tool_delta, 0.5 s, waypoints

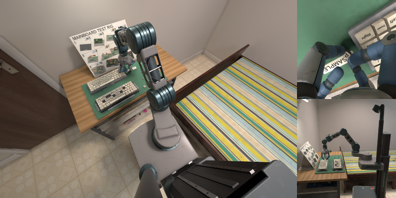R -172 627 630, 0 100 0, -74 0 67, 13, tips 0 -16 158, 21 0 125, 0 16 157, -21 0 125. Base. Head -26 60. Camera 656, 0 87 50, 100 0 0

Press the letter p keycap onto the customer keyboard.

R527477464500500505499t500500500i500500500m500500500r500500500 B500500500
